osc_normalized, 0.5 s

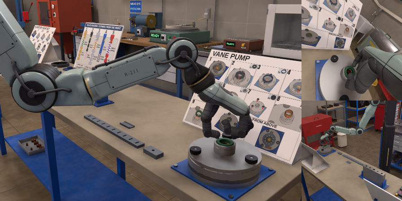R 710 146 93, 0 1 -100, 100 7 0, 14, tips 22 33 128, 23 80 130, 8 52 90, -13 48 80. Base. Camera 622 -575 430, -14 94 -31, 99 15 0

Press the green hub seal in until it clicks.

[-0.220, -0.046, 0.531, 0.000, 0.000, 0.000, 0.29, -0.026, -0.102, 0.094, -0.021, 0.098, 0.096, 0.000, 0.000, 0.000, 0.000, 0.000, 0.000, 0.000, 0.000, 0.000]
